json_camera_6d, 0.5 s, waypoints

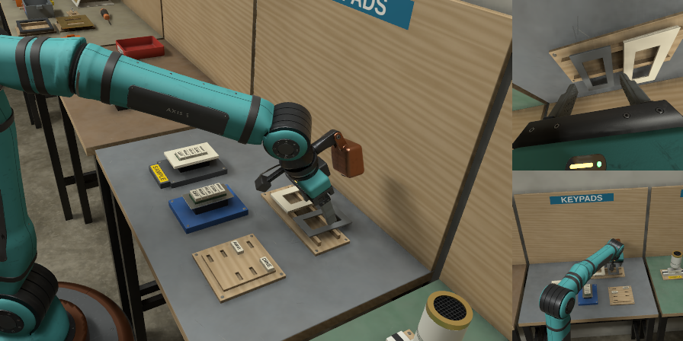R 133 77 987, 34 66 67, -46 -51 73, 78. Camera 670, 4 -83 -55
{"arm": {"position": [0.133, 0.077, 0.987], "rotation": [-0.819, 0.558, -0.131, -0.462, -0.508, 0.727], "gripper": 0.078}}

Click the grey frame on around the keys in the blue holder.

{"arm": {"position": [0.133, 0.106, 1.006], "rotation": [-0.818, 0.560, -0.129, -0.461, -0.505, 0.729], "gripper": 0.078}}
